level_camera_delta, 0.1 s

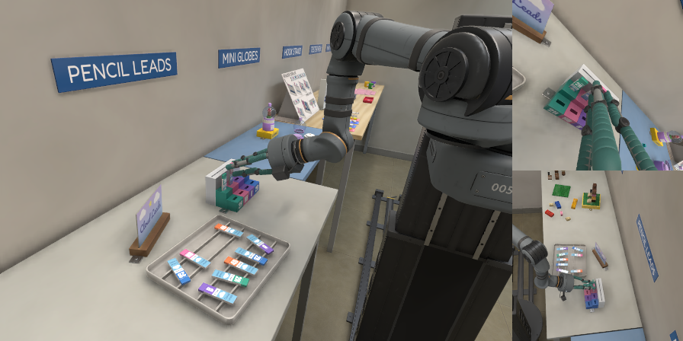R -43 363 786, -82 43 38, -39 -90 18, 23. Base. Camera 1293, 2 43 90, 100 -5 0

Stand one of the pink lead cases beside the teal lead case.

R500511500500500500496 B500500500
